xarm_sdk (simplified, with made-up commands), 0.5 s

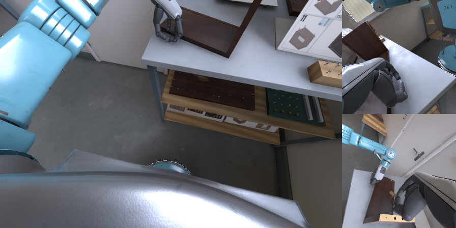R 627 -75 1018, 0 0 -100, 70 71 0, 0, tips 17 36 106, 19 53 108, 7 45 64. L 640 103 781, -19 2 -98, 13 99 0, 5, tips 18 -32 107, 19 -59 108, 7 -45 63. Base. Head 12 69. Camera 253 11 1072, 35 7 -93, 21 -98 0
right.set_servo_cartesian([627.4, -75.3, 1017.6, 179.8, 0.1, 135.4])
right.set_gripper_position(0)
right.move_thumb(17.3, 35.6, 106.5)
right.move_index(18.9, 53.0, 108.1)
right.move_middle(6.8, 44.7, 64.1)
left.set_servo_cartesian([640.0, 103.0, 781.0, -180.0, -10.9, 172.4])
left.set_gripper_position(47)
left.move_thumb(18.2, -31.7, 106.6)
left.move_index(19.4, -59.5, 108.2)
left.move_middle(6.7, -44.5, 63.1)
base.move(0.0, 0.0, 0.0)
head.move(11.9, 68.8)

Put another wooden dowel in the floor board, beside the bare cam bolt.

right.set_servo_cartesian([627.4, -75.2, 1017.7, 179.8, 0.2, 135.4])
right.move_thumb(18.0, 39.4, 104.8)
right.move_index(19.9, 50.1, 106.2)
right.move_middle(6.8, 44.8, 64.0)
left.set_servo_cartesian([640.0, 102.9, 780.9, -180.0, -10.9, 172.4])
left.set_gripper_position(119)
left.move_thumb(17.2, -26.7, 106.2)
left.move_index(17.2, -66.7, 108.0)
left.move_middle(6.7, -43.9, 71.2)
base.move(0.2, 0.1, 0.0)
